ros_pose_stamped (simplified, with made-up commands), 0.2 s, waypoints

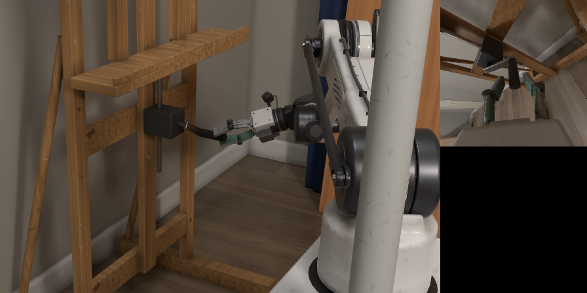R 653 -656 596, 86 37 -35, 1 -68 -73, 43. Camera -208 948 1284, 44 -82 -37, -87 -48 3
pose: {position: {x: 0.6525, y: -0.6557, z: 0.5964}, orientation: {x: -0.797, y: 0.194, z: -0.455, w: 0.346}}
gripper: {position: 0.0430}

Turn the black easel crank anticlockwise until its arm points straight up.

pose: {position: {x: 0.6753, y: -0.6542, z: 0.5906}, orientation: {x: -0.800, y: 0.189, z: -0.458, w: 0.338}}
